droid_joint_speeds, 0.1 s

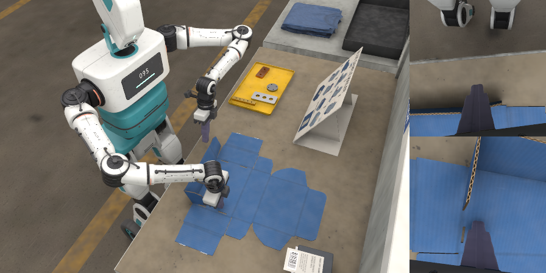R joints 80 23 -95 68 94 -73 30, 546 -108 15, -4 16 -99, -22 96 17, 0. L joints 84 43 -98 130 77 -74 102, 328 96 66, 4 -17 -99, -22 96 -17, 0. Torso joints 361. Base. Camera 1008 -686 1187, -45 52 -73, 80 60 -7

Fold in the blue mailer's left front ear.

[-0.01, 0.01, 0.00, 0.01, -0.01, 0.01, 0.00, 0.99, -0.04, 0.15, 0.00, -0.44, 0.13, 0.13, -0.60, 1.00, 0.005, 0.000, 0.000, 0.00]
